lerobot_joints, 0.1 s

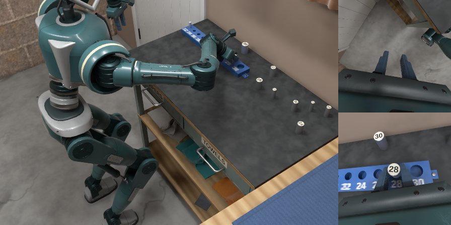R joints 84 38 -99 90 -137 50 -114, 643 -167 845, 70 8 -71, 12 -99 0, 27. L joints 93 83 -98 129 83 -82 -14, 350 335 865, 10 0 -100, -86 -51 -8, 30. Torso joints 318. Base. Camera -279 -1203 1884, 34 62 -71, 84 -54 -6
{"right_j1.pos": 83.5, "right_j2.pos": 38.0, "right_j3.pos": -99.0, "right_j4.pos": 89.8, "right_j5.pos": -136.5, "right_j6.pos": 50.5, "right_j7.pos": -114.4, "right_grip.pos": 25, "left_j1.pos": 93.2, "left_j2.pos": 83.4, "left_j3.pos": -97.8, "left_j4.pos": 128.8, "left_j5.pos": 83.5, "left_j6.pos": -82.2, "left_j7.pos": -13.5, "left_grip.pos": 27, "t1.pos": 317.8, "forward.pos": 0.0, "left.pos": 0.0, "turn_left.pos": 0.0}

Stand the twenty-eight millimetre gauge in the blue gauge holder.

{"right_j1.pos": 83.5, "right_j2.pos": 38.0, "right_j3.pos": -99.0, "right_j4.pos": 89.8, "right_j5.pos": -136.5, "right_j6.pos": 50.5, "right_j7.pos": -114.4, "right_grip.pos": 34, "left_j1.pos": 93.2, "left_j2.pos": 83.4, "left_j3.pos": -97.8, "left_j4.pos": 128.8, "left_j5.pos": 83.5, "left_j6.pos": -82.2, "left_j7.pos": -13.5, "left_grip.pos": 27, "t1.pos": 317.8, "forward.pos": 0.1, "left.pos": 0.0, "turn_left.pos": 0.0}
